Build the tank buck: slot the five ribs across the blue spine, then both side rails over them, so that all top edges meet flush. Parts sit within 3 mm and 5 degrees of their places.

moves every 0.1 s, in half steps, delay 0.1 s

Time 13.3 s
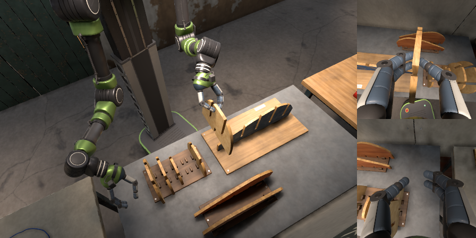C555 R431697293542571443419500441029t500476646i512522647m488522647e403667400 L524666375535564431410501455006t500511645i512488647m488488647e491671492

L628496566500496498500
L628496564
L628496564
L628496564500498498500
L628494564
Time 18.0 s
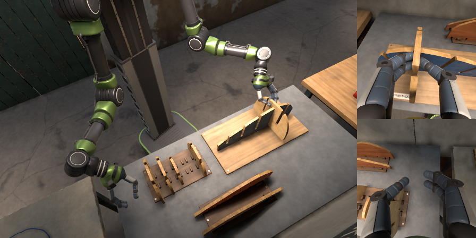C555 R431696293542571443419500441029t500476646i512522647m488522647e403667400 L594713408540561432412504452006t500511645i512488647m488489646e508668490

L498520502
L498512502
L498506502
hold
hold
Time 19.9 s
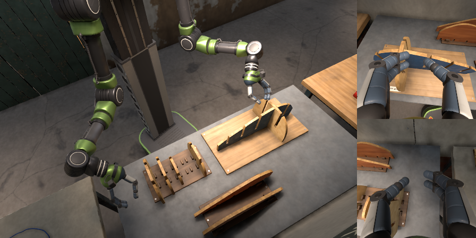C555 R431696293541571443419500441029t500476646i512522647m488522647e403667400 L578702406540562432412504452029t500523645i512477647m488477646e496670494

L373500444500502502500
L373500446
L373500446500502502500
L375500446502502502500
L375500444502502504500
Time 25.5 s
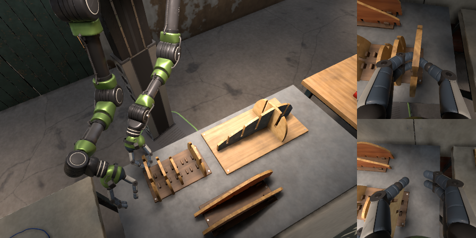C555 R431697293542571443419500441029t500476646i512522647m488522647e403667400 L439712334531571437410500457006t500511644i512488647m488488646e471659456

R500498504 L525366514
L536364519
L552368526
L567374533
L584390543
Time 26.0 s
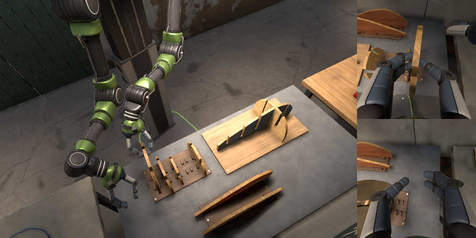C555 R431697293542571443419500441029t500476646i512522647m488522647e403667400 L447682338530571436410500457006t500511644i512488647m488488646e475662461

L598406550
L611426555500498498500
L619442559
L625460562500498496500
L628474564t500480490i500519491m500517492
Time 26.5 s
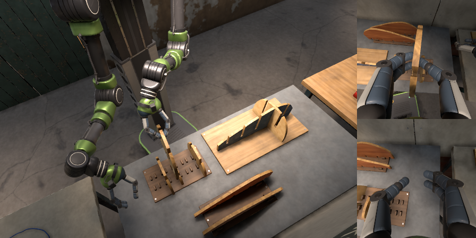C555 R431697293542571443419500441029t500476646i512522647m488522647e403667400 L470667349531571436410500457006t500511644i512488647m488488646e483666468

L630488564
L632498566500496498500
L632504566
L630506566500496498500
L630508564
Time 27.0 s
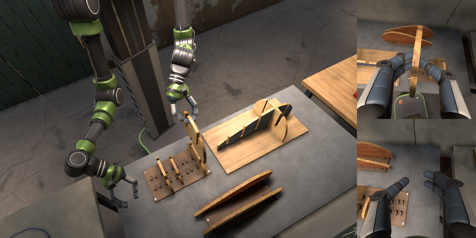C555 R431697293542571443419500441029t500476646i512522647m488522647e403667400 L497666362532570437411501455006t500511644i512488647m488488646e490669481

L630508566500498496500
L630508566
L628508566
L628508566500498498500
L628508564500496498500
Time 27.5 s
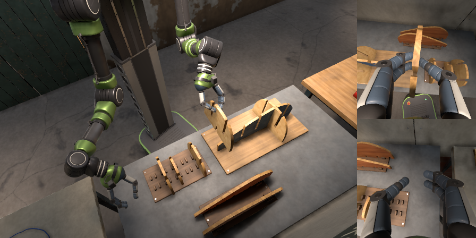C555 R431697293542571443419500441029t500476646i512522647m488522647e403667400 L525668375534570437411502455006t500511644i512488647m488488646e492670489

L628508564
L630508566
L630508566500498498500
L628508566500498496500
L623508562
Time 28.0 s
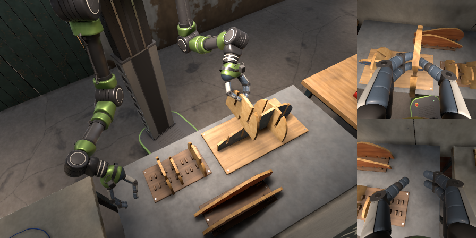C555 R431697293542571443419500441029t500476646i512522647m488522647e403667400 L552670389535569437411503454006t500511644i512488647m488488646e497670489

L615508559
L598516550500498498500
L578526542
L548534528
L525534516
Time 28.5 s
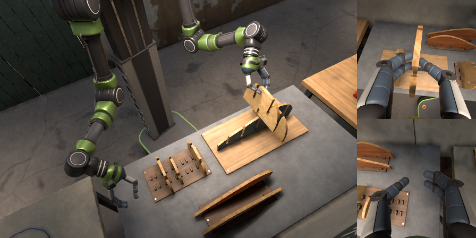C555 R432697293542571443419500441029t500476646i512522647m488522647e403667400 L573675398536569437412504453006t500511644i512488647m488488646e503669488

L507524507
hold
hold
hold
L498500500498498498500
L498502500496496496500
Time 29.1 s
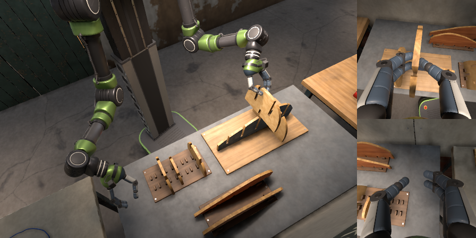C555 R431697293542571443419500441029t500476646i512522647m488522647e403667400 L574678399537569438412504453006t500511644i512488647m488488646e502669489

L498504500494496496500
L498506502
L498516502t500481491i500520490
L498526502
L498542502
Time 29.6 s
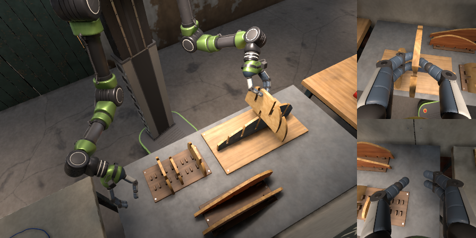C555 R431697293542571443419500441029t500476646i512522647m488522647e403667400 L573681399539567437413504451006t500511644i512488647m488488646e500670490

L498550502
L498554504
L498548504
L498544504
L500542504
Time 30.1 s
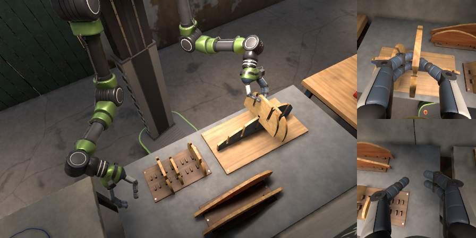C555 R431697293542571443419500441029t500476646i512522647m488522647e403667400 L573690398539567436413504451006t500511644i512488646m488488646e498670491

L500550504
L500560502
L498574502
L498580502
L498572504
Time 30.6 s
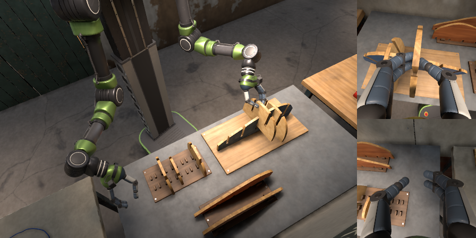C555 R431697293542571443419500441029t500476646i512522647m488522647e403667400 L574702398539567436413504451006t500511644i512488646m488488646e497670492

L498558504
L498548504
L498546504
L498538502
L498528502
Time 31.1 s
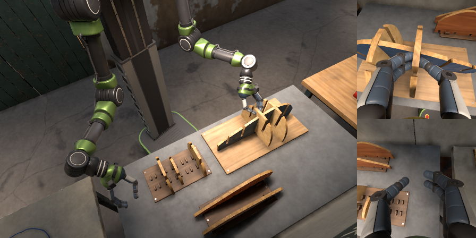C555 R431697293542571443419500441029t500476646i512522647m488522647e403667400 L573716399539567436413504451006t500511644i512488646m488488646e497670492

L500518502
L500512504
L500506504
L498504504
hold
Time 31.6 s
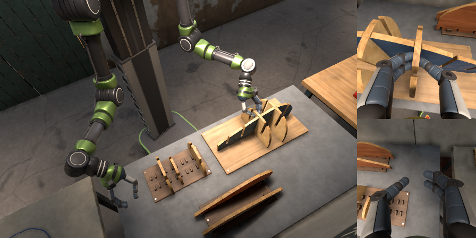C555 R431697293542571443419500441029t500476646i512522647m488522647e403667400 L573721399539567436413504451006t500511644i512488646m488488646e497670492

hold
L498502502t500486494i500515493m500513494
L498500502t500495498i500505498m500505498
L496486504t500501500i500499500m500499500
L495466508t500502500i500498500m500498500
L493440513t500503500i500497500m500497500
L485424515t500504500i500496500m500496500
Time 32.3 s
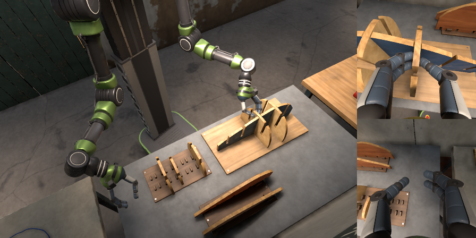C555 R431697293542571443419500441029t500476646i512522647m488522647e403667400 L573718399539567436413504451011t500513645i512486647m488486646e496670493

L460426505t500510500i500491500m500491500
L431436488m500493501
L401462468500502500500
L386482455
L377496448498504500500m500499500
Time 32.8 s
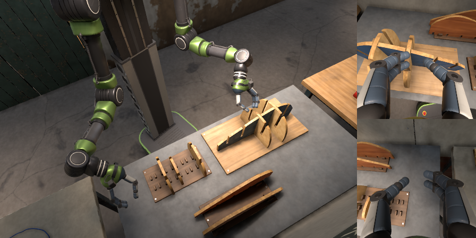C555 R431696293542571443419500441029t500476646i512522647m488522647e403667400 L563705398539567437413504451028t500523645i512478647m488478647e490671497

L375502446
L375502448
L375502448496502500500t500500501
L373502448
L375502446496504502500
